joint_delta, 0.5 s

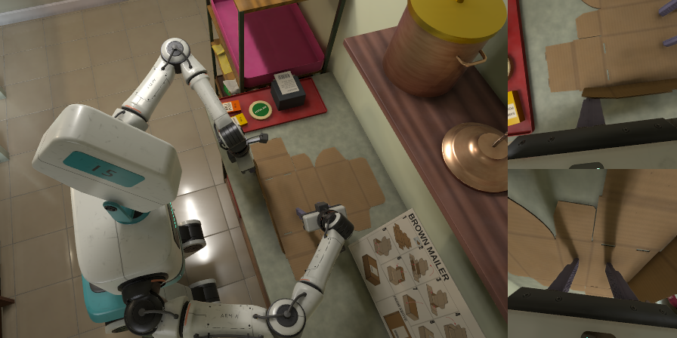R joints 92 24 -105 68 -55 57 -57, 569 -20 19, 1 54 -84, -100 1 0, 66. L joints 106 47 -111 125 -102 73 -101, 427 179 24, 26 0 -97, 1 -100 0, 0. Torso joints 203. Base. Camera 229 -395 1215, 15 43 -89, 96 -29 2

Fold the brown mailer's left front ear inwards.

R487492491497491492496499 L465335559176731584303500 T499 B500500500
